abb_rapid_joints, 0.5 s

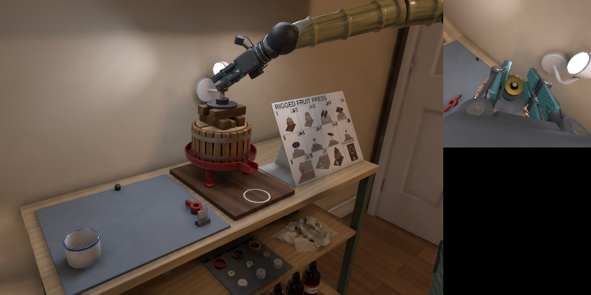R joints 145 49 38 110 75 35 58, 856 -273 1088, 79 16 -59, 20 -98 0, 35. Torso joints 498. Camera 227 542 1274, 56 -74 -37, -79 -62 3
MoveAbsJ [145.1,48.6,38.4,109.7,75.4,34.6,58.3], vmax, fine, tool0;
g_MoveTo 35.1;
Set_torso [498.1];

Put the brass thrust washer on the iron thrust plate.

MoveAbsJ [143.5,49.0,38.1,110.8,71.1,33.9,61.7], vmax, fine, tool0;
g_MoveTo 25.3;
